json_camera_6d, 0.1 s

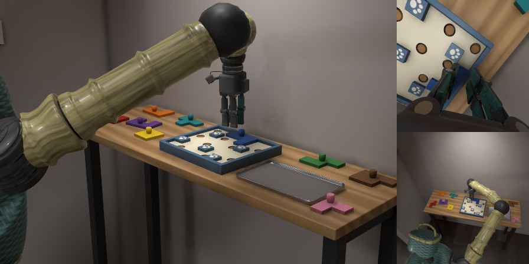R 107 -39 1805, 2 95 31, 54 -28 80, 27. Base. Camera 597, -1 -95 -31
{"arm": {"position": [0.107, -0.039, 1.805], "rotation": [-0.841, -0.151, 0.519, 0.540, -0.275, 0.795], "gripper": 0.027}, "base": [0.000, 0.000, 0.000]}

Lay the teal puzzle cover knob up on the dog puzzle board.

{"arm": {"position": [0.077, -0.052, 1.846], "rotation": [-0.822, -0.161, 0.547, 0.569, -0.269, 0.777], "gripper": 0.027}, "base": [0.000, 0.000, -0.001]}
